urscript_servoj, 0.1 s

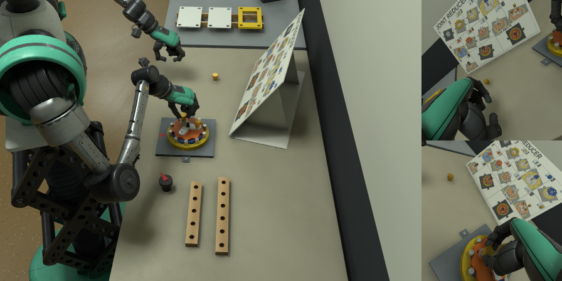R joints 21 22 -57 120 -3 -89 57, 375 -2 82, 3 1 -100, 100 5 3, 13, tips 14 31 124, 23 59 125, 5 59 124, -10 43 56, -22 42 51. L joints 86 83 -114 126 43 -37 45, 395 258 100, 1 0 -100, -94 34 -1, 11, tips 17 -28 106, 17 -66 108, 6 -44 74, -10 -40 66, -21 -39 59. Torso joints 363. Base. Camera 141 -1041 1051, 21 67 -72, 95 -30 0
servoj([0.3596, 0.3899, -0.9929, 2.0998, -0.0608, -1.5590, 1.0012]) # right
rq_move(220) # right
set_thumb([0.014, 0.031, 0.124]) # right
set_index([0.023, 0.059, 0.125]) # right
set_middle([0.005, 0.059, 0.124]) # right
set_ring([-0.010, 0.043, 0.056]) # right
set_little([-0.022, 0.042, 0.051]) # right
servoj([1.5027, 1.4533, -1.9857, 2.2067, 0.7544, -0.6371, 0.7941]) # left
rq_move(225) # left
set_thumb([0.017, -0.028, 0.106]) # left
set_index([0.017, -0.066, 0.108]) # left
set_middle([0.006, -0.044, 0.074]) # left
set_ring([-0.010, -0.040, 0.066]) # left
set_little([-0.021, -0.039, 0.059]) # left
set_torso([0.363])
set_base([0.000, 0.000, 0.0000])

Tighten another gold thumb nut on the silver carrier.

servoj([0.3508, 0.3078, -1.0023, 2.0574, -0.1759, -1.6833, 1.1085]) # right
rq_move(253) # right
set_thumb([0.014, 0.032, 0.124]) # right
set_index([0.023, 0.060, 0.125]) # right
set_middle([0.005, 0.060, 0.124]) # right
set_ring([-0.009, 0.042, 0.056]) # right
servoj([1.5028, 1.4507, -1.9853, 2.2073, 0.7520, -0.6394, 0.7977]) # left
set_thumb([0.018, -0.028, 0.106]) # left
set_index([0.018, -0.066, 0.107]) # left
